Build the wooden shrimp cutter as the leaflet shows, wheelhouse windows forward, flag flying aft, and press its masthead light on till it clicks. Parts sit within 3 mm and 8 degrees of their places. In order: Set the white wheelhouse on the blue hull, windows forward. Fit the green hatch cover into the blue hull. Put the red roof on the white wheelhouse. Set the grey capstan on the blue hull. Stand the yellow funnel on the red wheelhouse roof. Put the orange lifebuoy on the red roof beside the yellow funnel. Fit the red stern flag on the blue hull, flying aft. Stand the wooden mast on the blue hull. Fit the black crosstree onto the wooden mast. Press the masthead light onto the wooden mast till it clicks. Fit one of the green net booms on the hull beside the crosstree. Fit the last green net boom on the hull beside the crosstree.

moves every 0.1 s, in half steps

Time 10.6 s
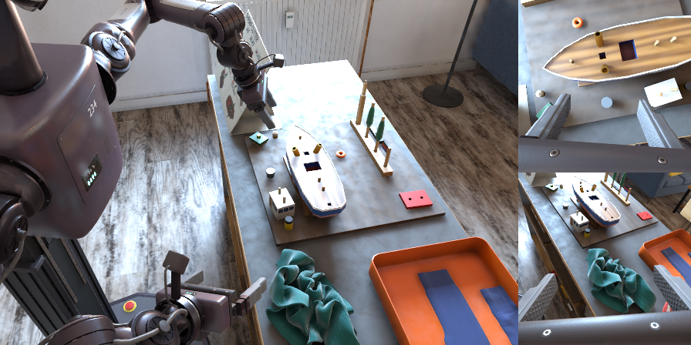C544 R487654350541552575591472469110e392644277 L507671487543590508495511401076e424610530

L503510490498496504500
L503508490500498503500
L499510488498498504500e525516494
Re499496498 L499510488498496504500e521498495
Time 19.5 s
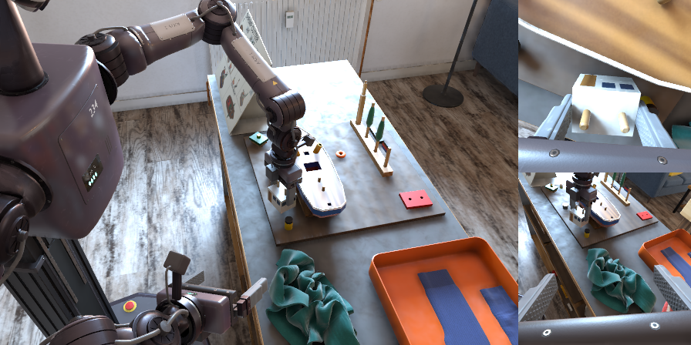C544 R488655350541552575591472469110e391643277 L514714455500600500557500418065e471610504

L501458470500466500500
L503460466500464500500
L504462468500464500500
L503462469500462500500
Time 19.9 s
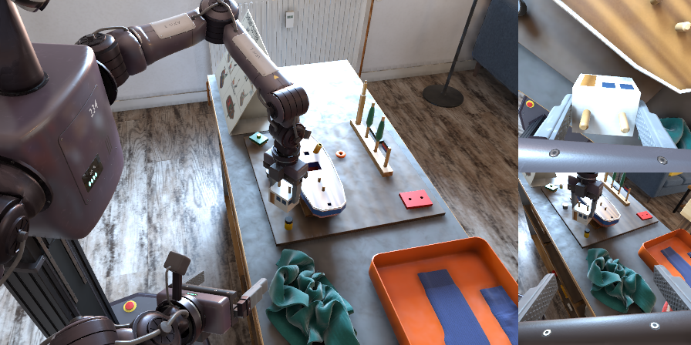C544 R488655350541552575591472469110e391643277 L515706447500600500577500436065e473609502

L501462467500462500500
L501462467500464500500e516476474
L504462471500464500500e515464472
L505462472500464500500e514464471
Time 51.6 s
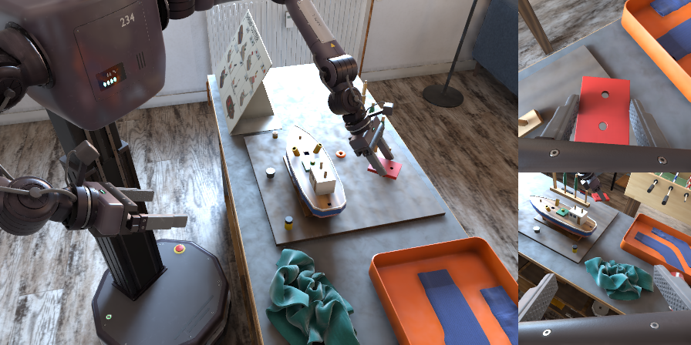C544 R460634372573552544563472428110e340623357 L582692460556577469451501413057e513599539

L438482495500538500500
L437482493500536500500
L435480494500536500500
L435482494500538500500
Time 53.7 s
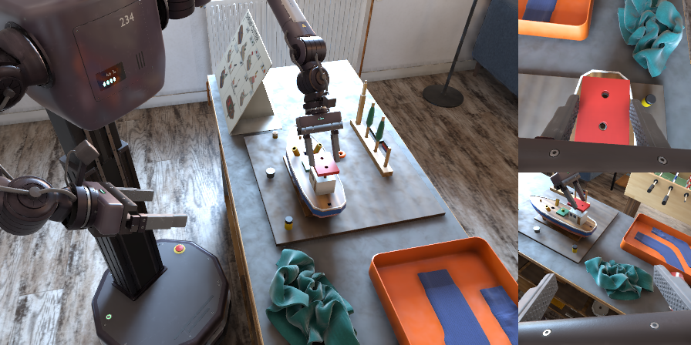C544 R460634372573552544563472428110e340623357 L541687457515576437403501478057e499595557

L498512501
L498520501
L498526501
L497522502
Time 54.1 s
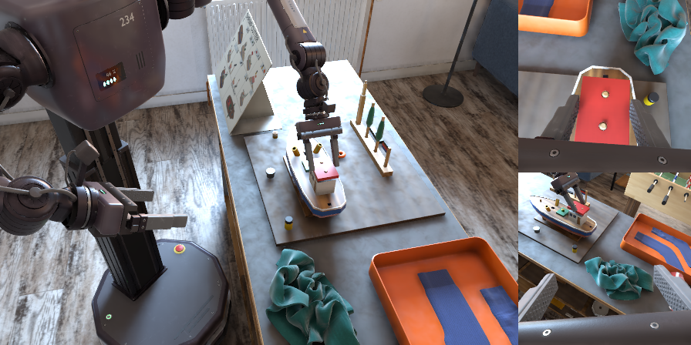C544 R460634372573552544563472428110e340623357 L541692457515576437403500478057e501596556

L497512500
L498506501
hold
hold
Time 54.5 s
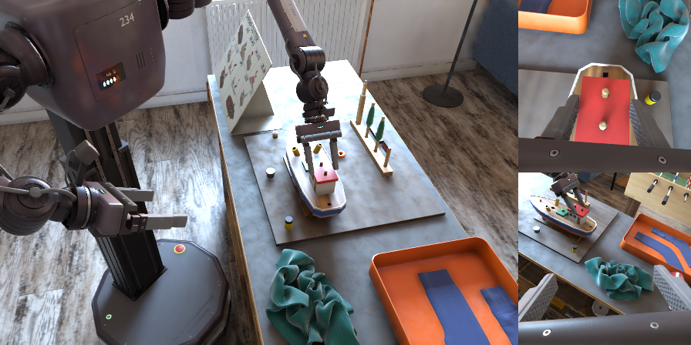C544 R460634372573552544563472428110e340623357 L541694457515576437403500478057e501597555

L498498501500500500511
hold
hold
hold
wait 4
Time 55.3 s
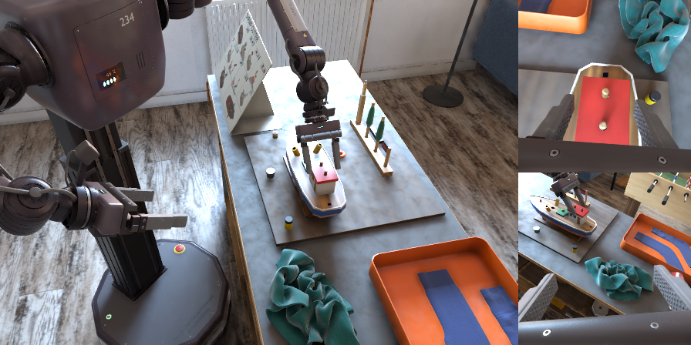C544 R460634372573552544563472428110e340623357 L541694457515576437403500478068e501597555

L496482508
L495466513
L495472511
hold
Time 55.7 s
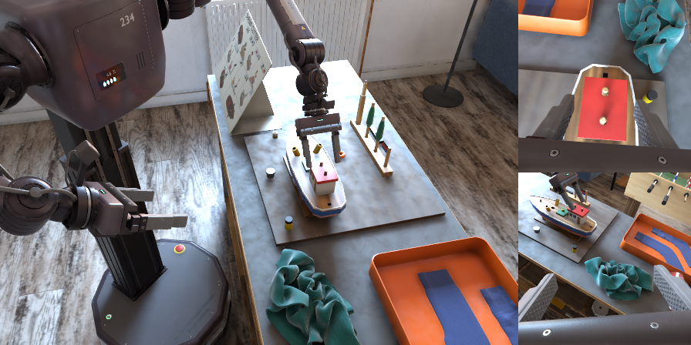C544 R460634372573552544563472428110e340623357 L541690458515576437403501477068e498595558

hold
hold
hold
Le500506497
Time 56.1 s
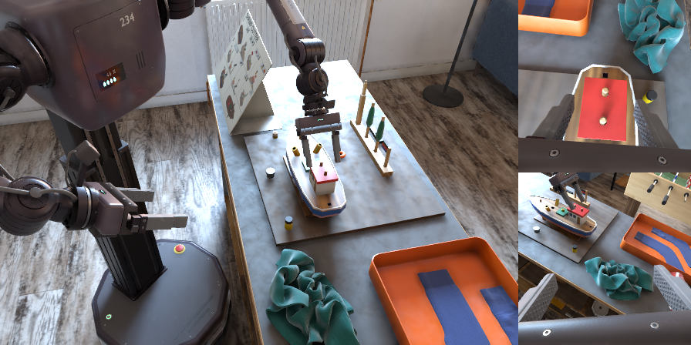C544 R460634372573552544563472428110e340623357 L541689458515576437403500478068e498596558

hold
Le500504497
Le502502496
Le502502496
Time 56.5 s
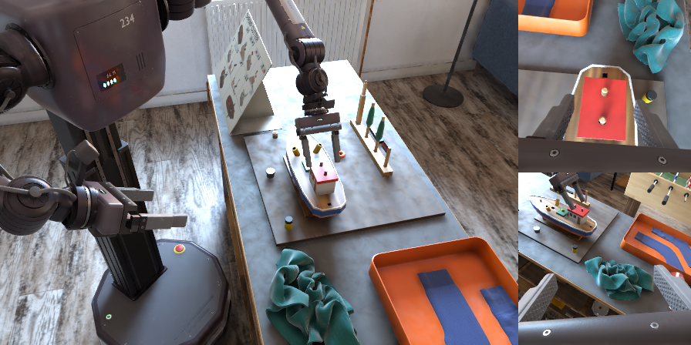C544 R460634373573552544563472428110e340623357 L541689458515576437403500478068e498596558

Le502502496
Re502498499 Le497516502
hold
hold
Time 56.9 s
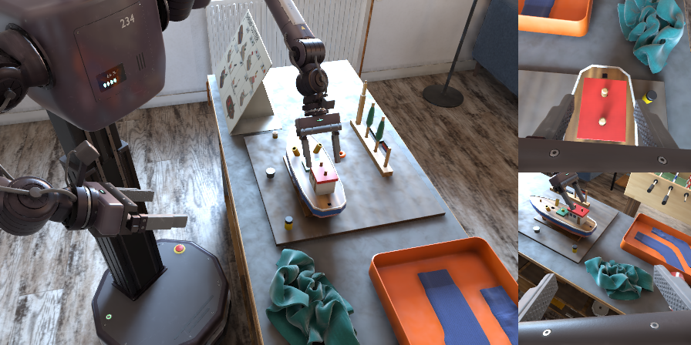C544 R460634372573552544563472428110e340624357 L541689458515576437403500478068e498597558

Re502498499 Le497512502
L496484505500498500480
L490462517500492500500
L486458522502484499500
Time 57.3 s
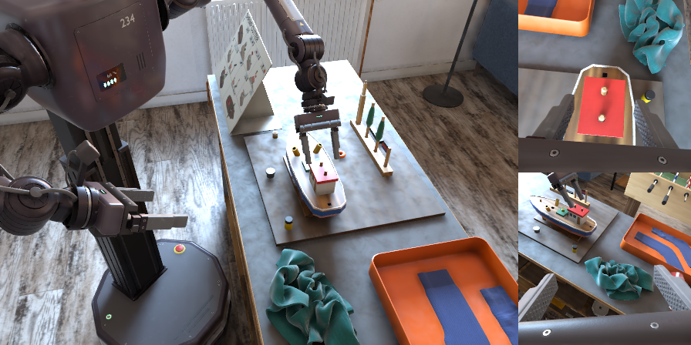C544 R460634372573552544563472428110e340624357 L540686460516576438403500475064e495595560

L479478519502472499500
L474500516500464500500e491474504
L473508514501462502500e497484500
L475510513501464502500
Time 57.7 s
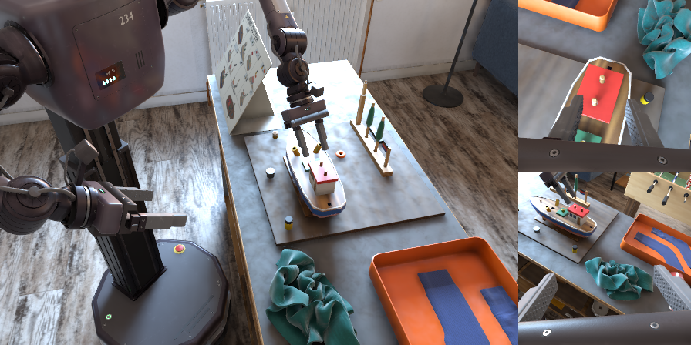C544 R460634372573552544563472428110e340623357 L535684464531577444412501452048e493588562

L475512513500464500500
L476508514500462500500
L472510515501462502500
L473510514501462502500
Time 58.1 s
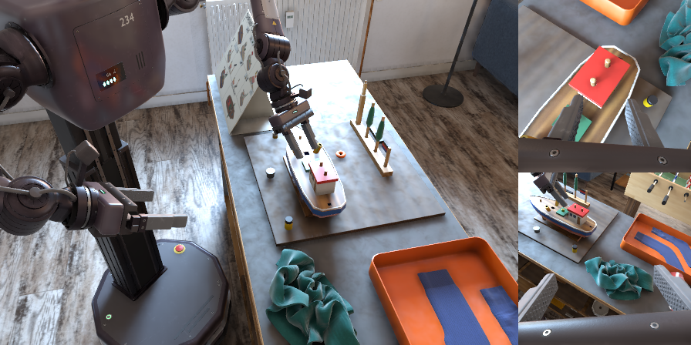C544 R460634372573552544563472428110e340623357 L530686466544578456429500430048e493589562

L473510514501462502500
L474510516503464500500
L473510517502464499500
L473512517500462500500
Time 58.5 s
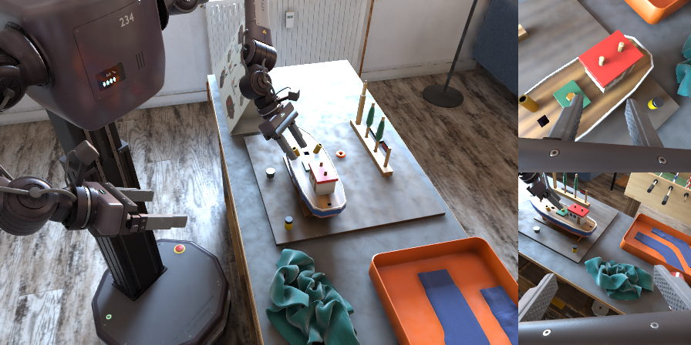C544 R460634372573552544563472428110e340623357 L525689469555578470452501412048e495595561

L475516517501462502500
L478516518501464502500
L481518518500464500500
L480522517501462502500
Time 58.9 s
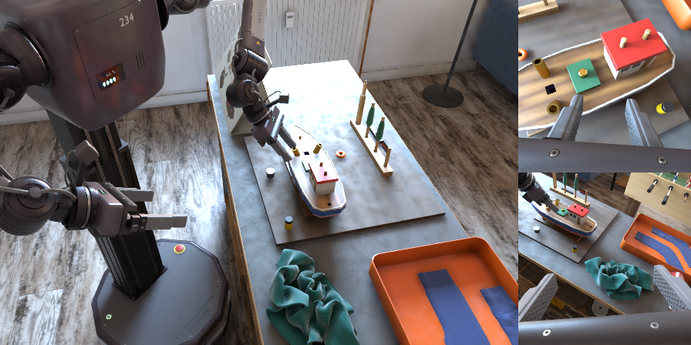C544 R460634372573552544563472428110e340623357 L520692473560579487478500402048e496605558

L480524517501464502500
L483524517501464502500e465598493
L485526520500462503500e442602497
L484528523498462501500e435588494
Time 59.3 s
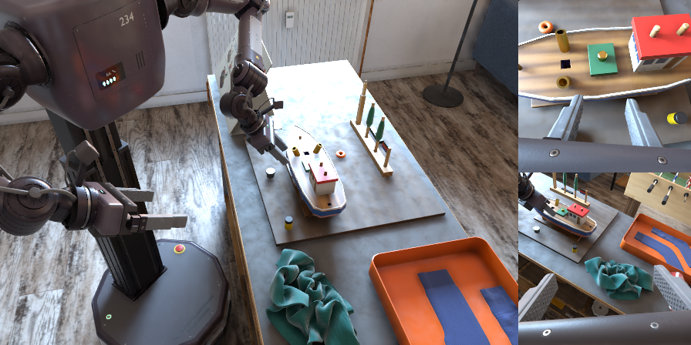C544 R460634372573552544563472428110e340623357 L517697476560580504506500400048e489624556

L484528523500462500500e441574493
L484526519501462502500e448562488
L483526517501462502500e455550485
L483526517500462500500e465544481
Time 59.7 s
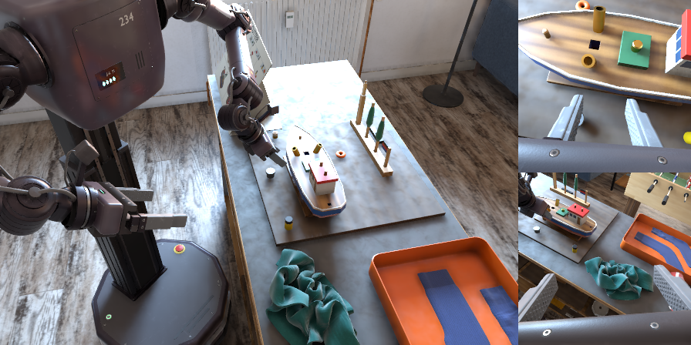C544 R460634372573552544563472428110e340623357 L513704481555581521535500406048e477637554

L483526517500464500500
L483526517498464501500
L483526517498462501500
L483526517498462501500
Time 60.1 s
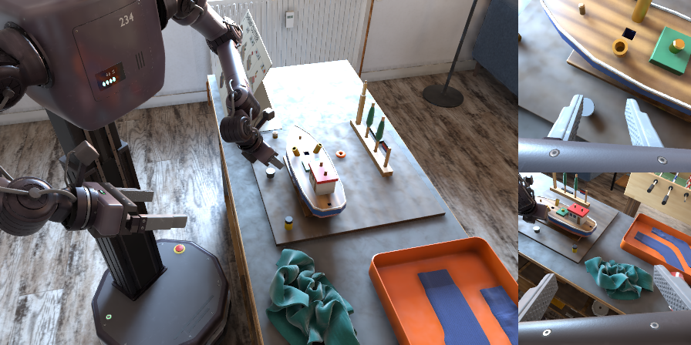C544 R460634372573552544563472428110e340623357 L510710484547581535560500420048e470645550

L483526517498464501500
L484526516500466500500
L485524513500470500500
L489524512500476500500
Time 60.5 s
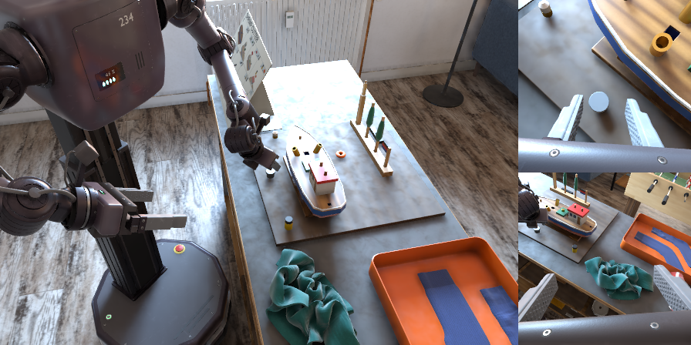C544 R460634372573552544563472428110e340623357 L506715487536581546579501438048e464650546

L494524512497484500500
L499520508497492500500
L499510506
L500502503500500500500
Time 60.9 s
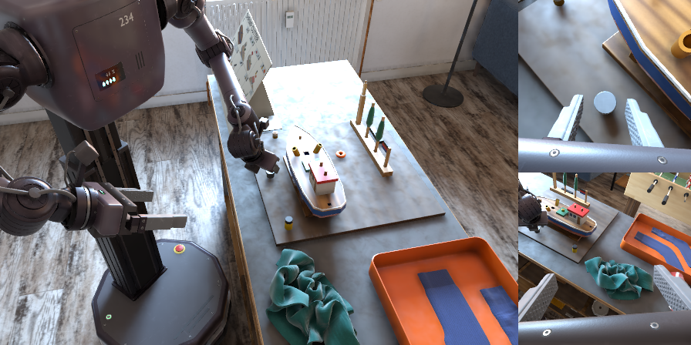C544 R460634372573552544563472428110e340623357 L505720489532582548583500445048e463651546

L498498501
hold
L501504502
L505518507
L506526508
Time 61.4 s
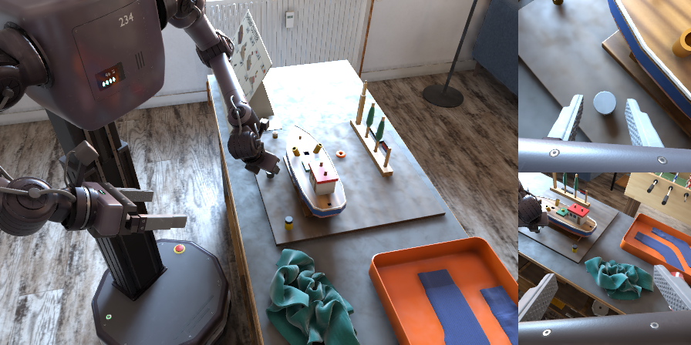C544 R460634372573552544563472428110e340623357 L506721489532582548583500445048e464651545

L506524508
L504520509500500500460
L502516506500500500460
L501510504500500500460
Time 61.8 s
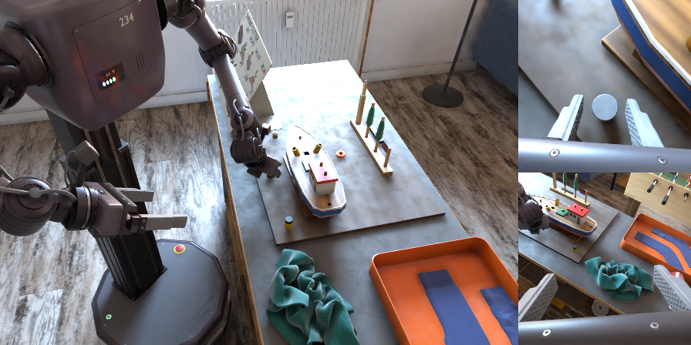C544 R460634372573552544563472428110e340623357 L507726491532582548583500445048e466651545

hold
L498500501500500500460
L498500501500500500470
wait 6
L501502504
hold
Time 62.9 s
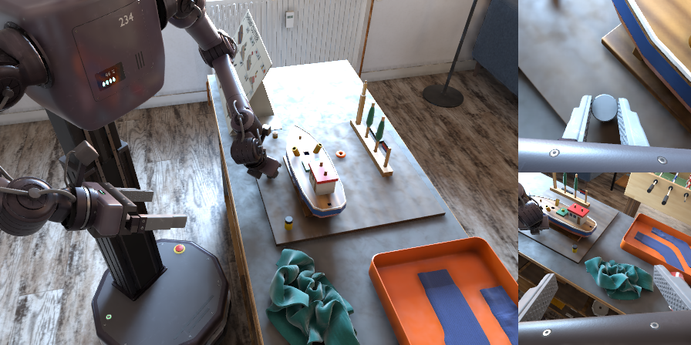C544 R460634372573552544563472428110e340623357 L507727491532582548583500445029e466651545

hold
hold
L501482504
L500458507499502498500
L502436516499506498500
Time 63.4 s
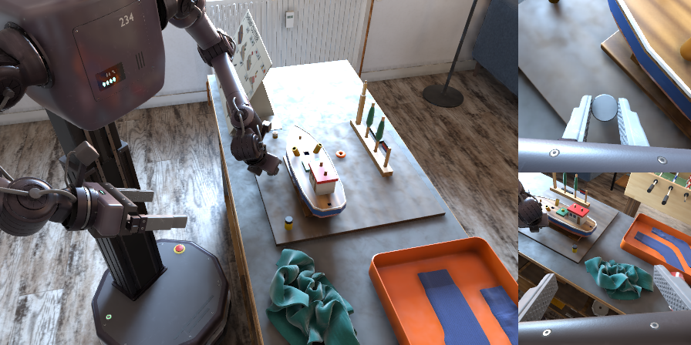C544 R460634372573552544563472428110e340623357 L507722491532582548583500444029e464650547

L503424529500510500500
L513420542500512500500
L527422552502514499500
L548432554502516499500
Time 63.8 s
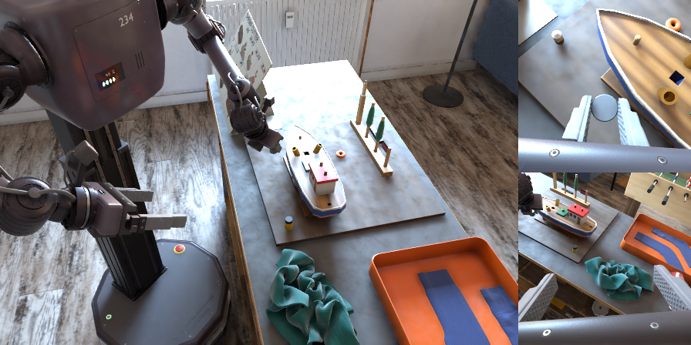C544 R460634372573552544563472428110e340623357 L510706499536582544577500437029e456643556

L566448552502516499500
L572464543502514499500
L568478531500512500500
L554494518500510500500
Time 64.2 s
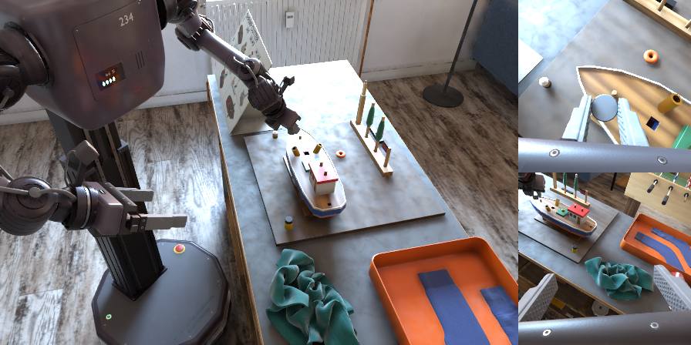C544 R460634372573552544563472428110e340623357 L525697509541582540570500429029e447644556

L535506512
L517516507500504497500
L505522504
L500514503
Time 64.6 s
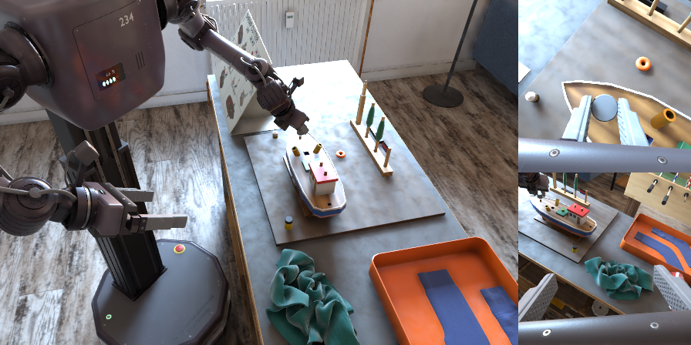C544 R460634372573552544563472428110e340623357 L530700510543581539567500426029e451643557

hold
hold
hold
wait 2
L500500500
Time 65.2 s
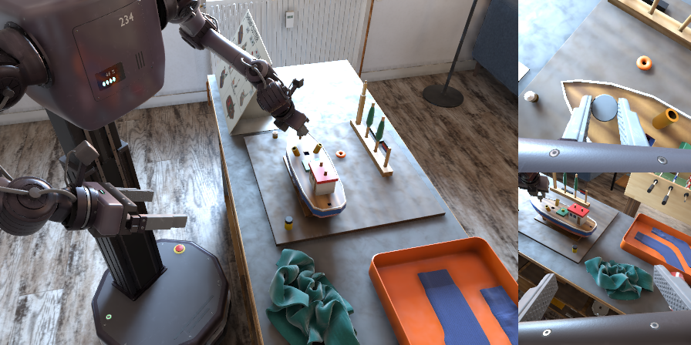C544 R460634372573552544563472428110e340623357 L530701510543581539568500426029e451642557

L500500500498500501500
L498502501
L498504501
L498506501
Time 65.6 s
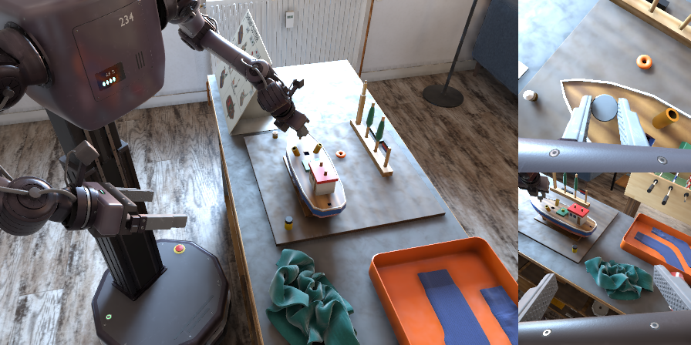C544 R460634372573552544563472428110e340623357 L530701510542582539568500426029e451643557

L498508501
L498512501
L498514501
L500512503
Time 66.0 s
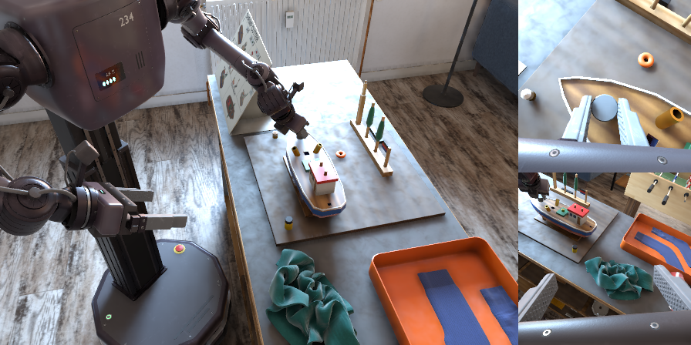C544 R460634372573552544563472428110e340623357 L530704510542582539568500426029e453642558

L498510501
L498506501
hold
hold
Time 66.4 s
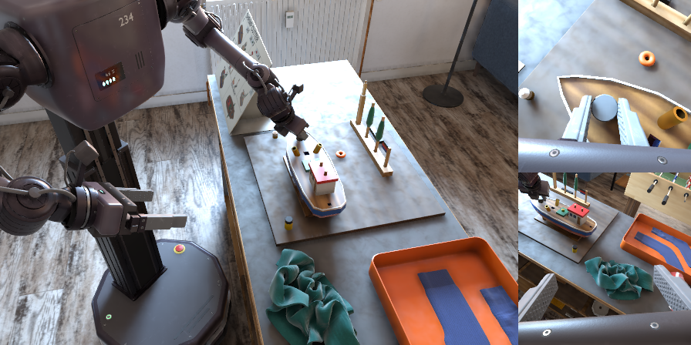C544 R460634372573552544563472428110e340623357 L530705510543582539568500426029e454641558

hold
L498500501500500500512
hold
hold
hold
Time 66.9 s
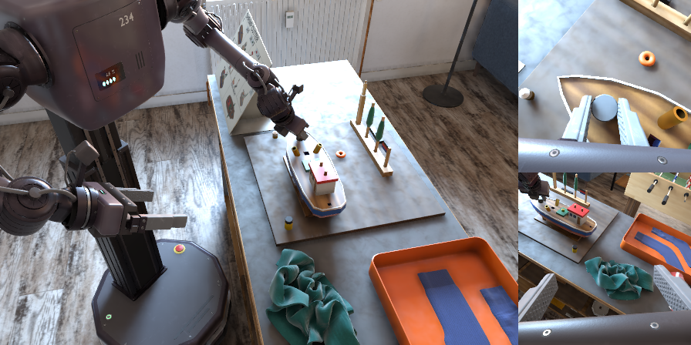C544 R460634372573552544563472428110e340623357 L530705510543582539568500426031e454641558

hold
hold
hold
hold
L496482498
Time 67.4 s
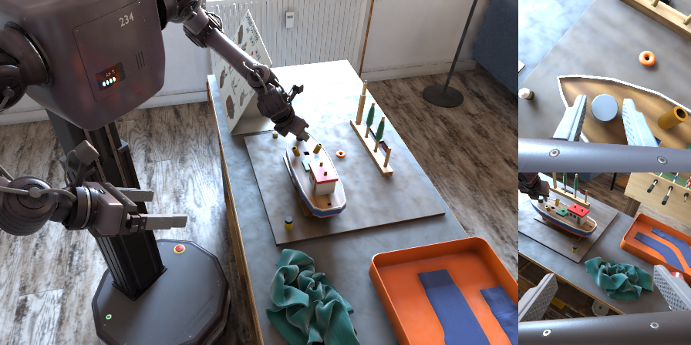C544 R460634372573552544563472428110e340623357 L530705510542582539568500426041e454641558

L491464491
L484456477500506500500
L479458463500514500500
L478474444500524500500
